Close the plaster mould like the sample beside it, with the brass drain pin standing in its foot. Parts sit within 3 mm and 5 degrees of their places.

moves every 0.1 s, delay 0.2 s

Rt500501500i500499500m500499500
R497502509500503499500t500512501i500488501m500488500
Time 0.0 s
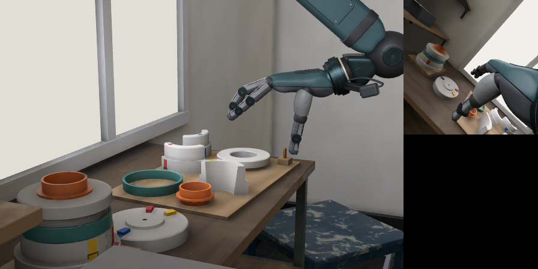C513 R526553483453588503413453517096t515488623i521606624m504606625e515457489

R492505522500508498500t500511501i500486501
R486509537500513496500t500514501i500487500m500488500
R481511550499516495500t500513500i500488500m500488500
R479513557499517494500t500512500i500488500m500488500
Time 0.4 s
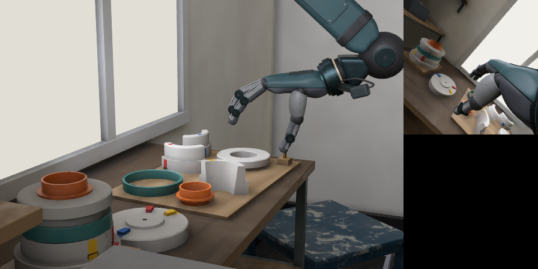C513 R523555491456589508414455526078t515500624i521591625m504594625e515454497

R479513560498516493500t500512500i500488500m500488500
R482513560498515493500t500511500i500488500m500488500
R485513562498514494500t500510500i500488500m500488500
R490514563498514494500t500509500i500488500m500488500
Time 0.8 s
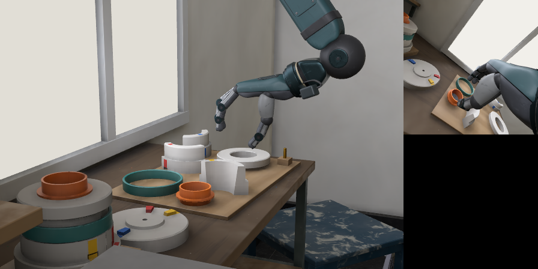C513 R515561515467593514419464546048t515515625i521576625m504579625e521444516

R494515563497514493500t500510500i500495500m500489500
R501516563496513493500t500509500i500496500m500495500
R507516563496513494500t500504500i500498500m500496500
R515515561496514494500
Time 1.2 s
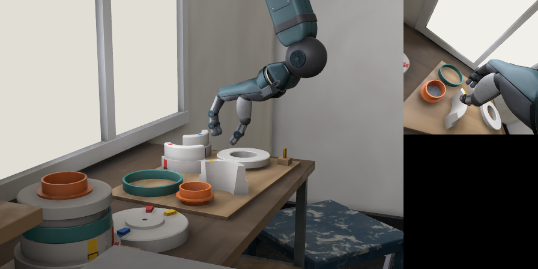C513 R512568540478596515427474563025t515526625i521566625m504566626e530439530

R522515559495514494500t500506498i500494499m500496499
R531515556495514494500t500502500i500499500m500499500
R538515551495514495500m500501500
R543515547496514496500
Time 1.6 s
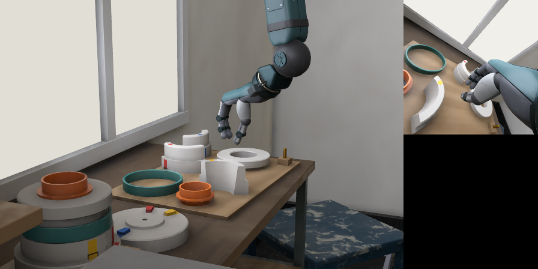C513 R520575564489599511439484577016t515531624i521562625m504563625e542439543

R546514545496514496500t500499500m500501500
R548514544495514496500i500501500
R548514544495514496500
R543512539495512497500
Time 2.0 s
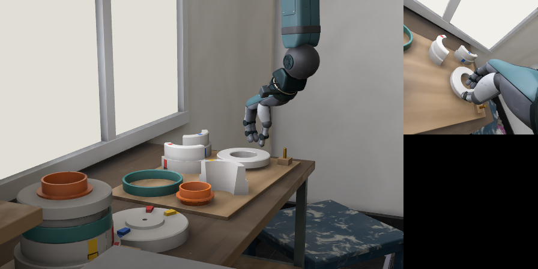C513 R538581583496600506455493589020t515529624i521564625m504565625e557442553

R535510531496509498500
R523506519498506498500
R511502509
hold
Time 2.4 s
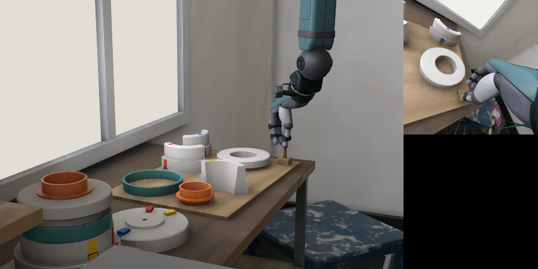C513 R552585595500600500468500595020t515529624i521564625m504565625e569445557

hold
R501501500
R502505500
R502510500
R501513500
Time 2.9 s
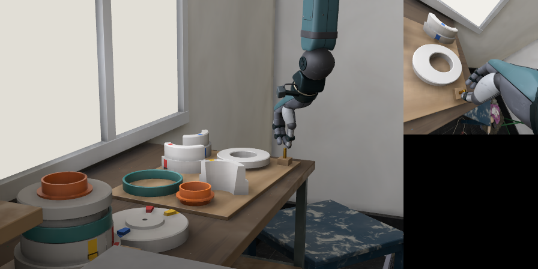C513 R552585596500600500468500595020t515529624i521564625m504565625e569446557

R500513500
R500508500
R500503500
hold
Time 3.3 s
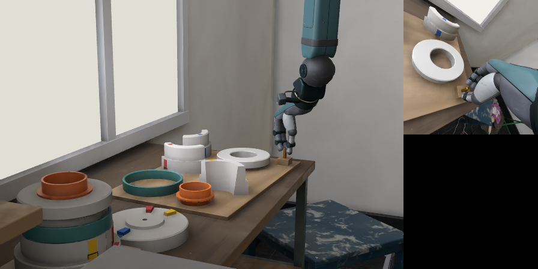C513 R553591596500600500468500595020t515529624i521564625m504565625e570451557

Rt500505500i500495500m500495500
hold
Ri500495500m500495500
Rt500504500i500494500m500495500
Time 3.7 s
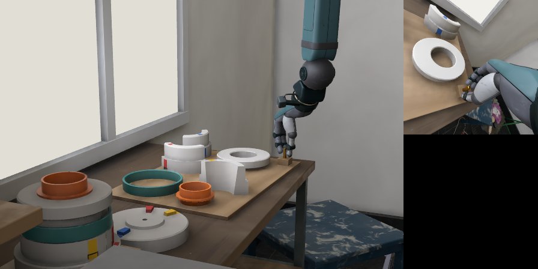C513 R553591596500600500468500595016t515531624i521562626m504562625e570451557

Rt500504500i500495500m500495500
Rt500504500i500494500m500495500
Rt500504500i500494500m500494500
Rt500502499i500498499m500499499
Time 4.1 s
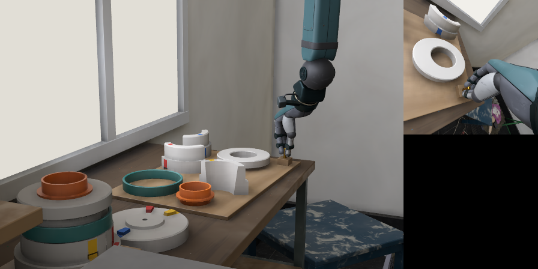C513 R553591596500600500468500595005t515536624i521556626m504556626e570451557

R500499500t501503499i499497498
R500494500
R500486500t501506499i500495499m500498500
R500477500
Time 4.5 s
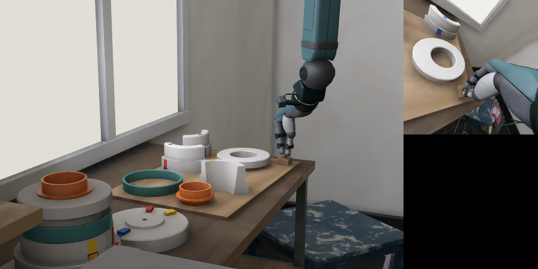C513 R553590596500600500468500595002t515537624i521554626m504554625e570450557

R500470500
R500466501
R500467500
R500479500
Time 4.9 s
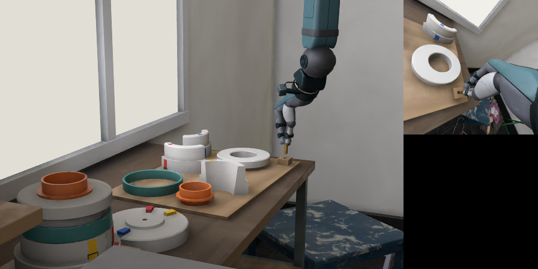C513 R553580596500600500468500595000t515539624i522552626m504553625e569439558

R500492500
hold
hold
hold
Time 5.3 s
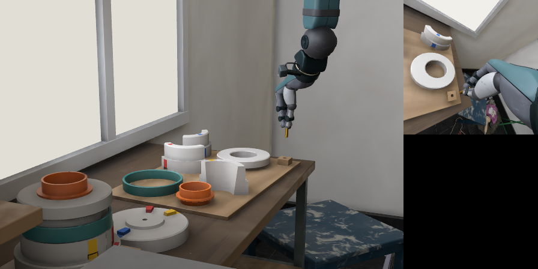C513 R553573596500600500468500595000t515539624i522552626m504553625e570433558

B500500505
B501500515
B502500527
R499500500 B503500538
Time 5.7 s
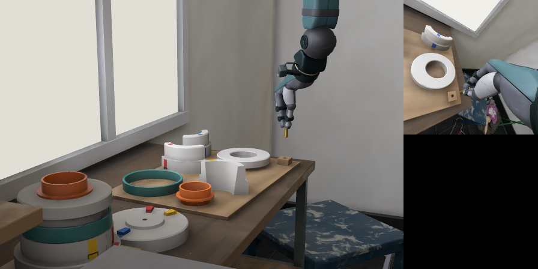C513 R551573595500600500466500594000t515539624i522552626m504553625e568433557

B503500548
R499500499 B504500557
R499500499500500500500 B505500565
B505500572
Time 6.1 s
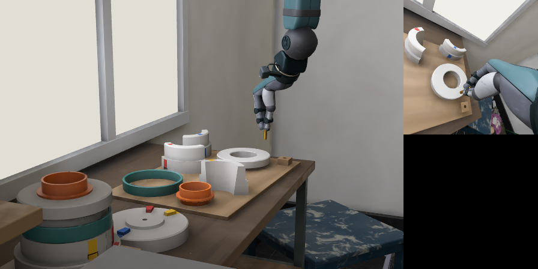C513 R533573588500600500454500589000t515539624i522552626m504553625e555434552

B505500577
B505500581
B506500583
B506500584
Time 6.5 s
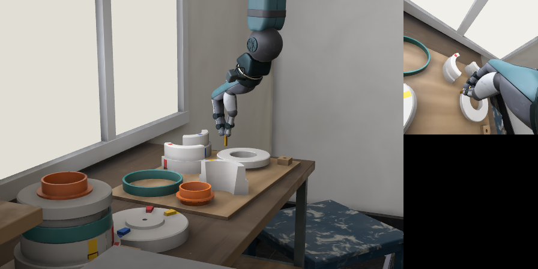C513 R507573570500600500436500577000t515539624i522552626m504553625e536434540

B506500583
B506500581
B506500577
B505500571
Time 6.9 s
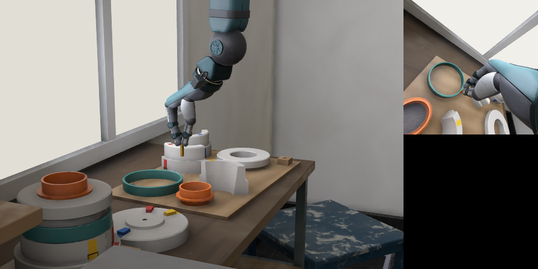C513 R484573545500600500420500560000t515539624i522552626m504553625e519434523

B504500564
B504500556
B504500547
R500500500 B503500536
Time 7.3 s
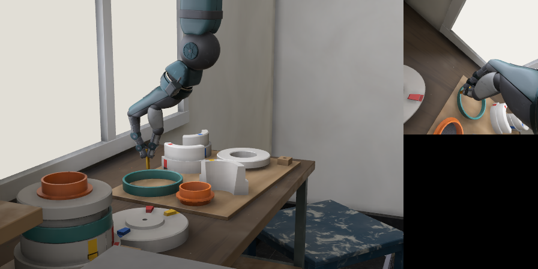C513 R470573521500600500410500544000t515539624i522552626m504553625e509434506

R500500501 B502500526
B501500514
R501499501
hold
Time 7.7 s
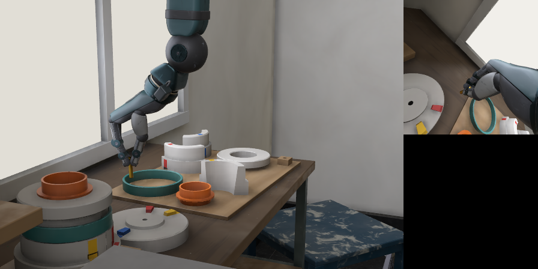C513 R465573511500600500407500536000t515539624i522552626m504553625e505434499

hold
hold
hold
R501484497500499500500
R503467492501498500500
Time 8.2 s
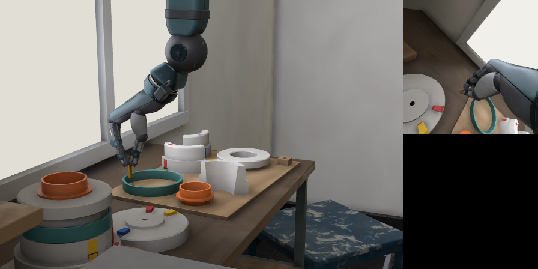C513 R465573511500600500407500536000t515539624i522552626m504553625e505433499

R507456480502494501500
R512455468503491502500
R515459458504488502500
R517466454504487502500
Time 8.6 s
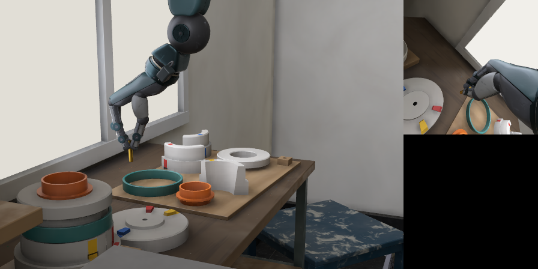C513 R467560506499600502405498531000t515539624i522552626m504553625e506418494

R515475458503488502500
R511482467502490502500
R505490481
R501496493500498500500
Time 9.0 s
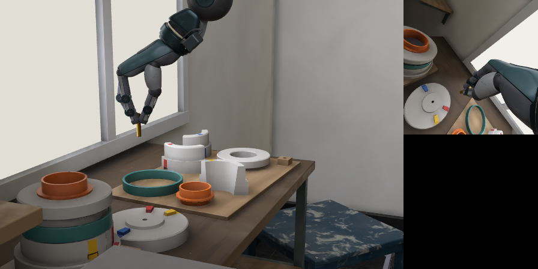C513 R474547489494600507401494514000t515539624i522552626m504553625e507407484

R500500498
hold
hold
R500500500
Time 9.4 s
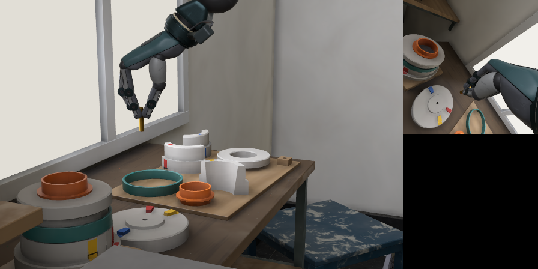C513 R474545486494600507401493511000t515539624i522552626m504553625e507406483

R500502500
R500506501e500506500
R500513500e500512500
R500519500e500519500
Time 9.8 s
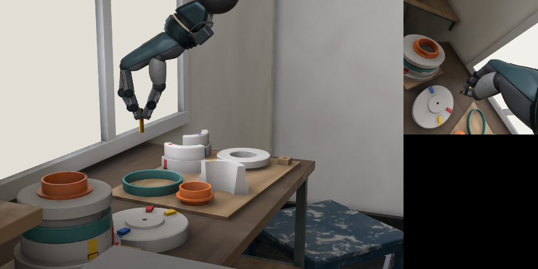C513 R474546486494600507401493511000t515539624i522552626m504553625e507407483

R500524500e499524500
R500526500e499526500
R500525500e499525500
R500523500e500523500
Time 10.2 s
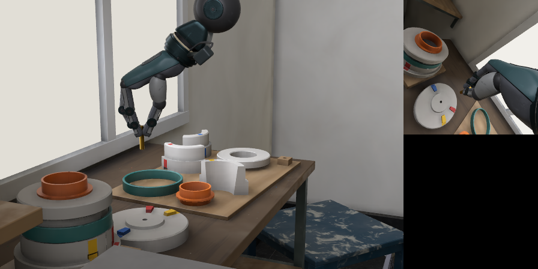C513 R474556486494600507401493511000t515539624i522552626m504553625e506417483

R500523500e500523500
R500523500e500523500
R500521500e500521500
R500520500e500520500
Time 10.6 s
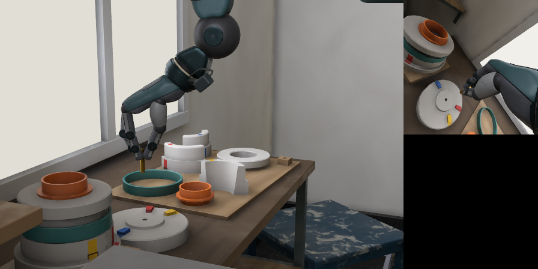C513 R474566486494600507401493511000t515539624i522552626m504553625e506427483

R500520500e500520500
R500520500e501520500
R500521500e501521500
R500522500e500522500
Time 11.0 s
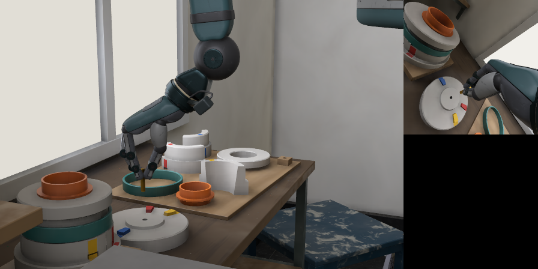C513 R474574486494600507401493511000t515539624i522552626m504553625e506435483

R500520500e500520500
R500514500e502514500
R500507500e503507500
hold
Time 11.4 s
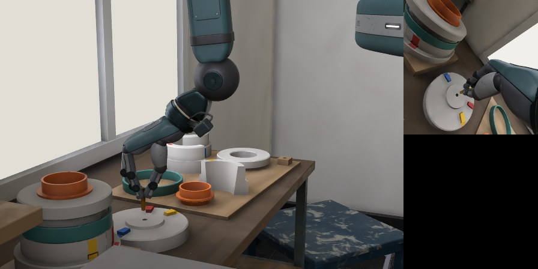C513 R474582486494600507401493511000t515539624i522552626m504553625e507443483

hold
R500501501
hold
hold
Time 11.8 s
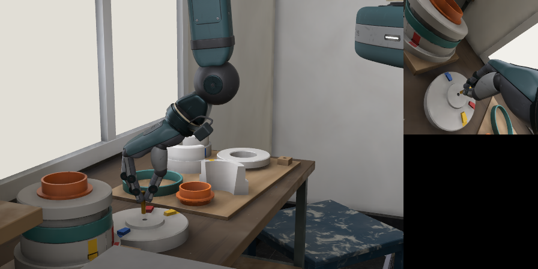C513 R474582486494600507401493511000t515539624i522552626m504553625e507444483

R501502500
R501504500501499500500
R501507500
R502508500
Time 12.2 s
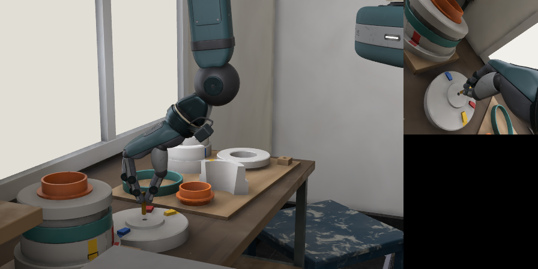C513 R475583486494600508401493511000t515539624i522552626m504553625e507444483

R501508501
R500508501501500501500
R500509500
R501510500500500500500
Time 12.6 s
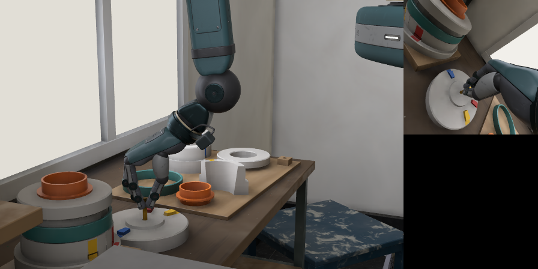C513 R475587487493599508401493510000t515539624i522552626m504553625e505448483

R500507500
hold
hold
hold
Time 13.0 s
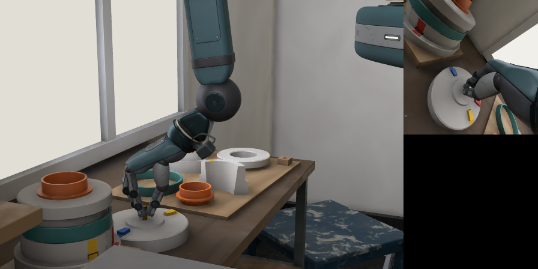C513 R475589487493599508401493510000t515539624i522552626m504553625e505451483

Rt500502499i499499499m500500499
Rt500497500i500505500m500504500
Rt500493500i500510500m500508500
Rt500493500i500510500m500508500
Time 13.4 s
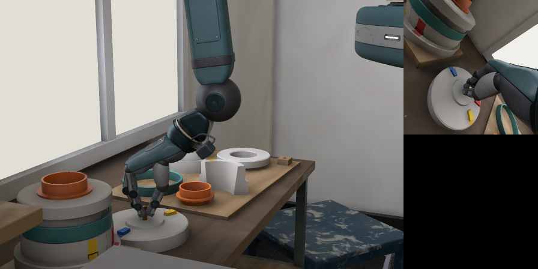C513 R475589487493599508401493510000t515538624i521553625m504554625e505451483

Rm500506500
hold
Rm500501500
Rt500497500i500502500m500502500
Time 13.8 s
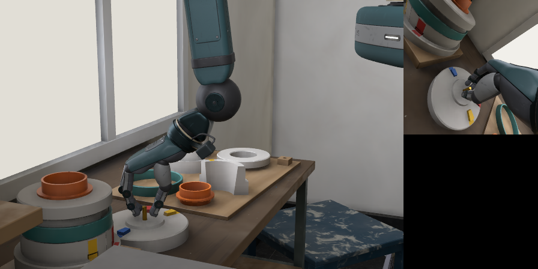C513 R475589487493599508401493510016t515532624i521563625m504563625e505451483

R502495510497507499500t500489500i500510500m500510500
R505489524492516498500t500490500i500509500
R508486540486527498500
R510488552483534498500
R512491557482538498500
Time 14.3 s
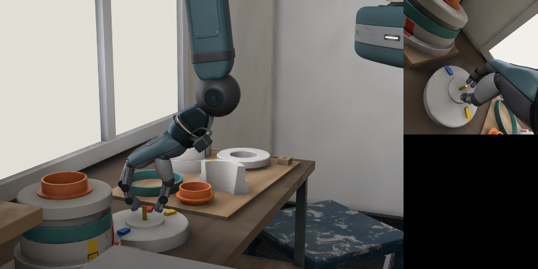C513 R476586492496600501403496525033t515523624i521571625m504571625e508446490

R513492559482539498500
R515492560482540499500
R516492561483540500500
R516493561484540501500
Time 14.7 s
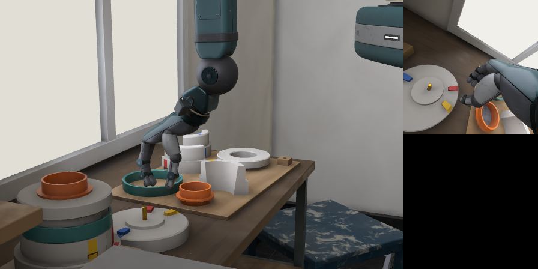C513 R480582514493597478430511571036t515522624i521572625m504573625e516441505

R516493561484540501500
R517493561484540501500
R517493562485540501500
R518493562485541501500
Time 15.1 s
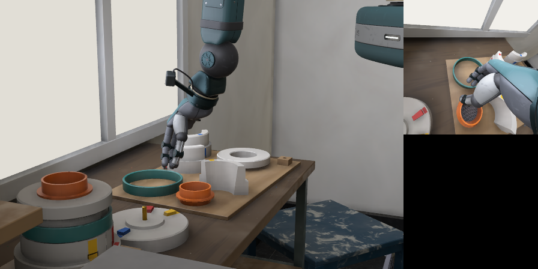C513 R485579537474590464479531593036t515521624i521572625m504573625e526439518

R518492562486541501500
R518492562486541501500
R518492562487541501500
R518492563488541501500
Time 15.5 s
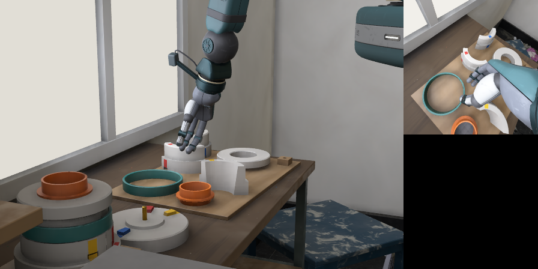C513 R491576562452582468531550581036t515521624i521572625m504573625e535440527

R517491563488541500500
R516491563488541499500
R515491563489541499500
R514495561490540498500
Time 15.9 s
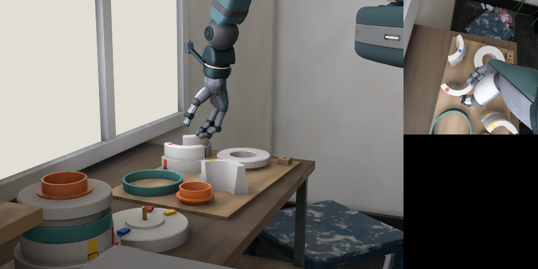C513 R497572589438577486568562540036t515521624i521572625m504573625e542447536

R513499557491537497500
R509509542494527498500
R505521523497515499500
R501520509499506500500
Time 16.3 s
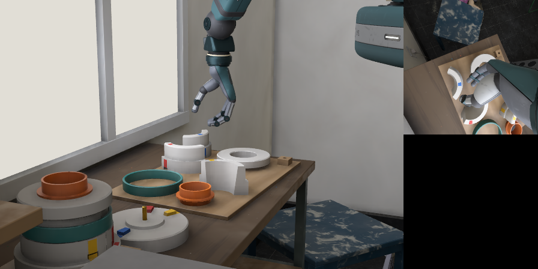C513 R503571614440579509579561490036t515521624i521572625m504573625e545465543

R500510503
hold
hold
hold
